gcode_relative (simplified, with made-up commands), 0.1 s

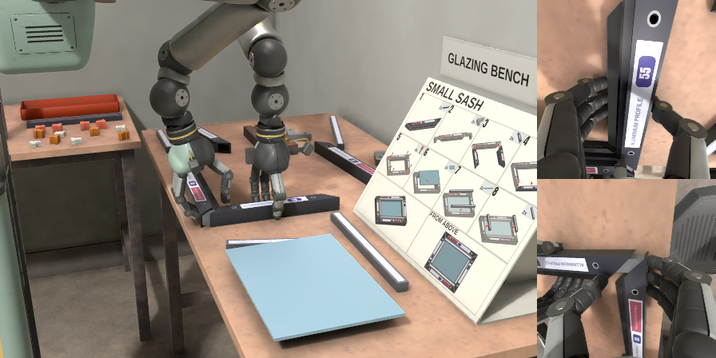R 323 -77 42, 28 -1 -96, -96 1 -28, 51, tips 0 -34 145, 23 34 146, 0 34 147, -23 34 147. L 458 -79 18, 0 0 -100, -1 -100 0, 49, tips 0 35 144, 23 -31 147, 0 -31 147, -23 -31 146. Base. Camera 84 -1267 548, 28 89 -35, 95 -30 -1

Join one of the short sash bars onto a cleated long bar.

T1 G91 G1 X0.6 Y0.0 Z0.1 A0.0 B0.0 C0.0 S50.2
T2 G91 G1 X-4.7 Y0.2 Z0.0 A0.0 B0.0 C0.0 S34.2
